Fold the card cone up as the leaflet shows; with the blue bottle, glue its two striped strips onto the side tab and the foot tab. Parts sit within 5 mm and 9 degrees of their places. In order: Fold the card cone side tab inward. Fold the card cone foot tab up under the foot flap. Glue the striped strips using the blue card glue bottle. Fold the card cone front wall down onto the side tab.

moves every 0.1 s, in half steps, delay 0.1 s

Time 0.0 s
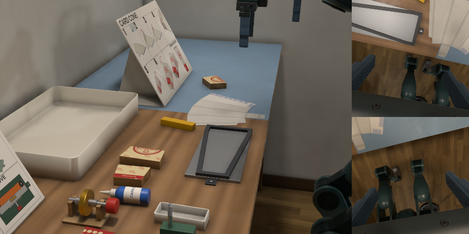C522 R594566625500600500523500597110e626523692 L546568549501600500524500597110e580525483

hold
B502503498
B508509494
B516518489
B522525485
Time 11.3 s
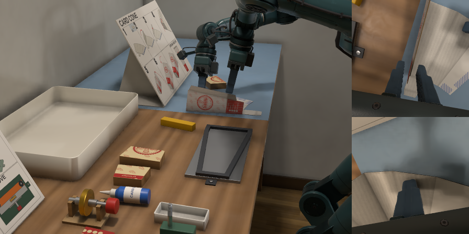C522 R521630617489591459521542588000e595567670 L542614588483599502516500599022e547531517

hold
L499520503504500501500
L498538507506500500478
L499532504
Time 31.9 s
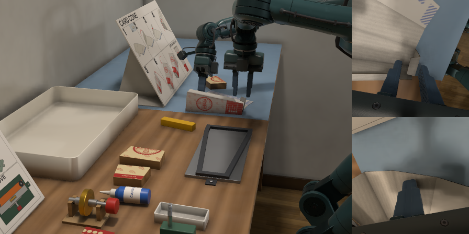C522 R521630617489590459521543588000e595568670 L552619593500600500597500475029e545540523

R513464514508506493540 L469442447501466502500e505460441
R526452533516512490540 L451468411500464500500e504476408
R547464562520516489533 L439486390500464500500e507492392
R568484587519518487500 L438490388500466500500e514498392
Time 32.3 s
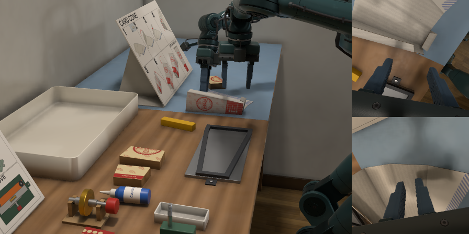C522 R525623621491594466528535589022e596562672 L544609580499600500600501500058e546533511

R580498599519518487500 L439494390500466500500e521502394
R583502601520516489500 L437496390501466502500e526504402
R581504601520516489500 L438500388501466502500e530508409
R581504601520516489500 L439500390500466500500e532514415
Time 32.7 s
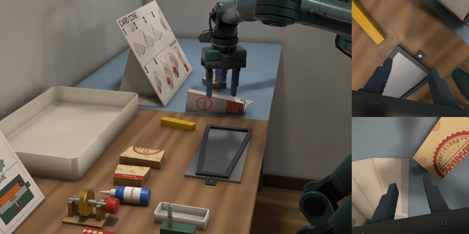C522 R543622645496598483543518589041e612556687 L530608554498600501596501527058e552534484

R581506601520518491500 L438500388500464500500e534514425
R578506598521518493500 L436502389501464502500e534514433
R566506581520518491500 L439502390501466502500e533516442
R548502560518516492500 L439502390501466502500e530516452
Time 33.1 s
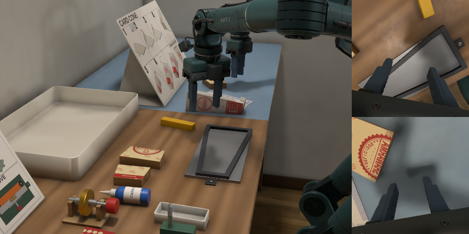C522 R557624663499600495553504584041e624554694 L519608534498600501588501548058e558536473

R526502531513510495500 L436504389500466500500e528514459
L436504389500466500500e521514469
R501500502 L438504388499466503500e517516475
L439504390499466503500e511514483
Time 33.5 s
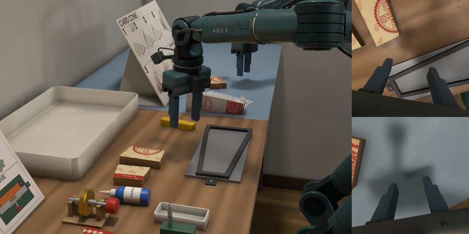C522 R562624668502600503559497581041e629553696 L506609511498600501573501568058e564539464

L439504390501464502500e506508492
L439508390501464502500
L439508390501466502500
L437510390501466502500
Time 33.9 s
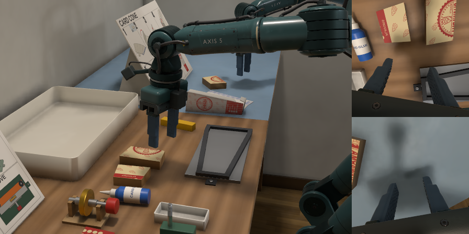C522 R562624669502600503559497581041e629553696 L493610488496600501554501584058e565542461

L440514398501466502500
L444520405501468502500
L460532433501468502500
L481546469501468502500
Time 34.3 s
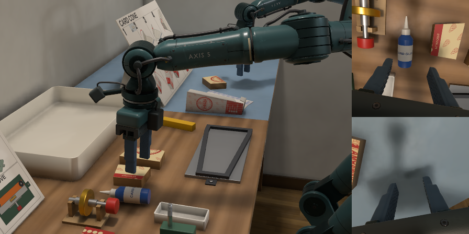C522 R562624669502600503559497581041e629553696 L482613467496600501532500595058e559547467

L494538494501478502500
hold
L499502503
hold
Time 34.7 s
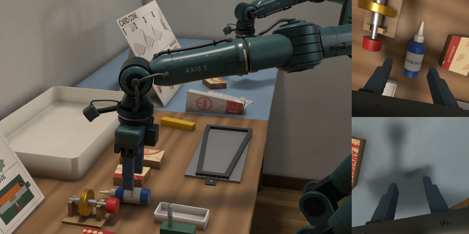C522 R562624668502600503559497581041e629553696 L481619465495600501519500598058e557551470

hold
hold
L499516503500498500497
L498530505
L498544507500498500497e494514508
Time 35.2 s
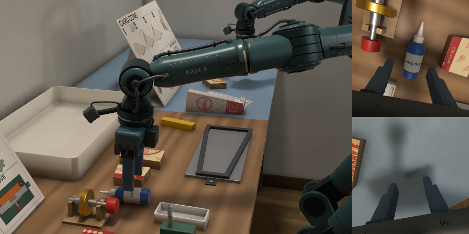C522 R562624668502600503559497581041e629553696 L480622465495600501519500598055e557552471

L500546506e493512511
L499540504e495518510
L499530503e498518507
L499516503e501508504
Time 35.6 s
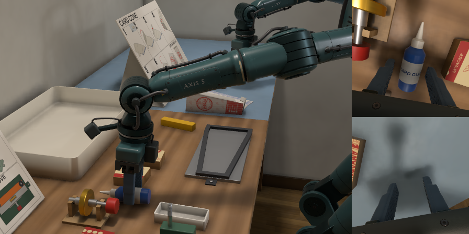C522 R562624668502600503559497581041e629553696 L480631466495600501518500598052e555556473

L500504500
R500500500
hold
L500500500500500500497
hold
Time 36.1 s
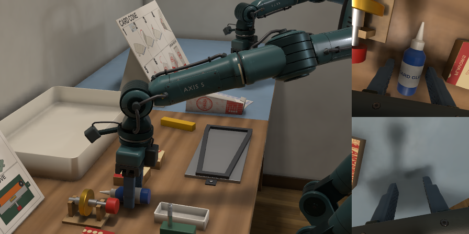C522 R562624668502600503559497581041e629553696 L480631466495600501518500598052e555556473

L500500500500500500497
hold
L500500500500500500497
hold
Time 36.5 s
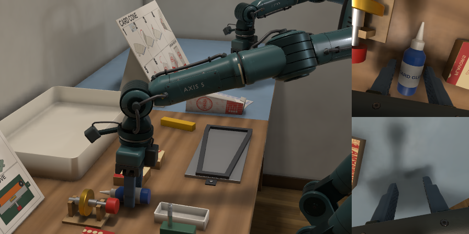C522 R562624668502600503559497581041e628553696 L480631466495600501518500598046e555556473

L500500500500500500497
hold
L500500500500500500497
hold
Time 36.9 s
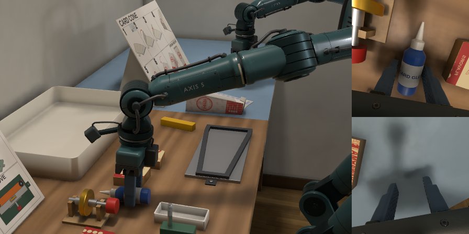C522 R562624668502600503559497581041e628553696 L480631466495600501518500598040e555556473

L500500500500500500497
hold
L500500500500500500497
hold
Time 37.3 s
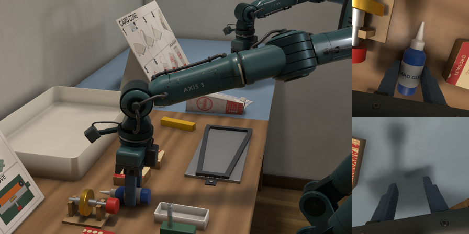C522 R562624668502600503559497581041e628553696 L480631466495600501518500598034e555556473

L500500500500500500497
hold
L500498500
L500486500
L500472500
L500460500
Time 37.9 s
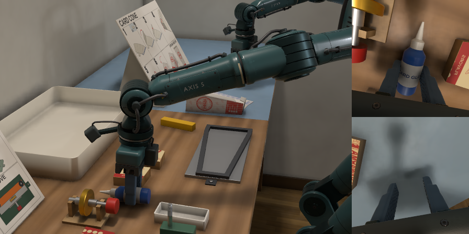C522 R562624668502600503559497581041e628553696 L480630466495600501518500598032e555556473

L500456500
L500450500
L500446500
L501452502
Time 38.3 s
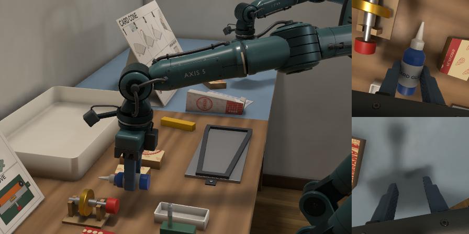C522 R562624668502600503559497581041e628553696 L480621466495600501518500598032e556551471

L500466500
L502482499
hold
hold
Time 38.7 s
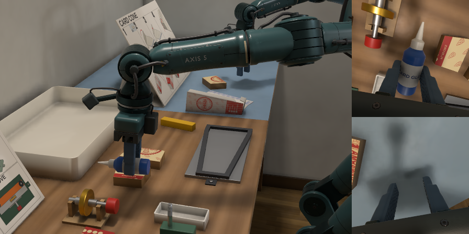C522 R562624668502600503559497581041e628553696 L480614466495600501518500598032e557548470

hold
hold
L511484532506490498500e508482491
L525466566511480494500e516468484
L535456596513476494500
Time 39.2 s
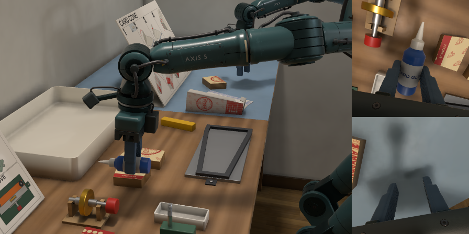C522 R562624668502600503559497581041e628553696 L481613468496600502516499599032e558547469

L540462611513476494500
L541472621512478492500
L543478625512478492500e503480501
L542482629514478491500e495482510
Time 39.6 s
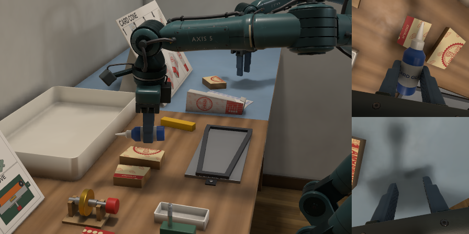C522 R562624668502600503559497581041e629553696 L490605493500599511497489599032e562541466

L542484627514476491500e491484516
L542488627513476489500e486488522
L542490627511478490500e484488527
L542492627511478490500e478488535
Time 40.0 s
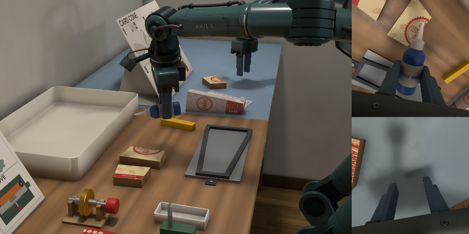C522 R562624668502600503559497581041e628553696 L497602516503598518481483597032e560538469

L542492627511478488500e479488539
L542490627511478488500e476490546
L542492627511478488500e475490551
L542492627511478488500e476490555
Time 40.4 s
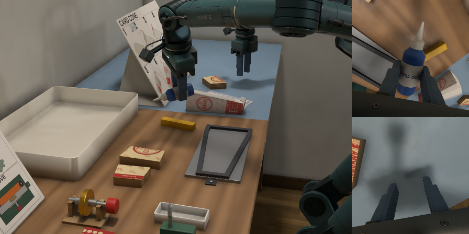C522 R562624668502600503559497581041e628553696 L506600543507596526465478591032e555536477

L541492626511478488500e476490561
L539494626510478486500e477494567
L539494626510478486500e478494573
L540496628510478486500e482498576
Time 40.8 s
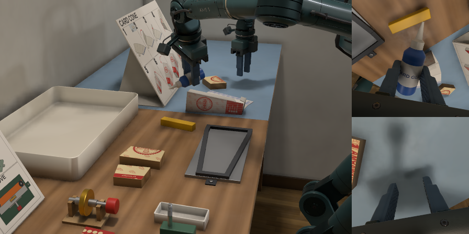C522 R562624668502600503559497581041e628553696 L514599569511594533448477582032e550534490

L539496626510480486500e485500579
L539496626510480486500e487502585
L537496627510480486500e492506587
L537500627507480485500e498510592
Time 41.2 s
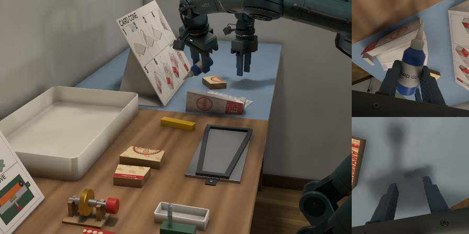C522 R562624668502600503559497581041e628553696 L523598596515590541434478572032e547533507

L535500627507480485500e501516597
L535502627507480485500e508518599
L537506627509480484500e514524597
L535514626509480482500e522534600
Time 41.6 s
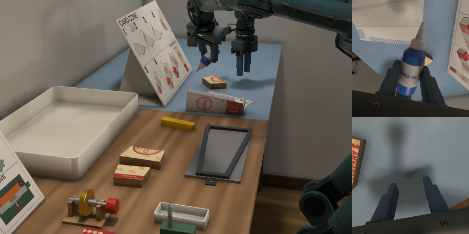C522 R562624668502600503559497581041e628553696 L530598622519586548422483561032e547536527

L533524622509480482500
L529550604507480483500
L520574578507482483500
L508578542507482483500
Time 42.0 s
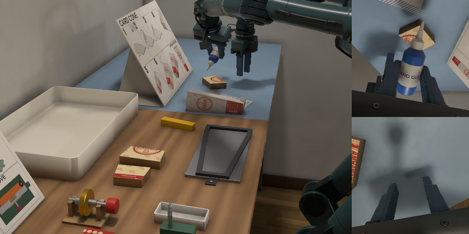C522 R562624669502600503559497581041e628553696 L538604647523580555413492548032e552546548

L501568516507482483500
L498540501
L497516497501496497500
hold
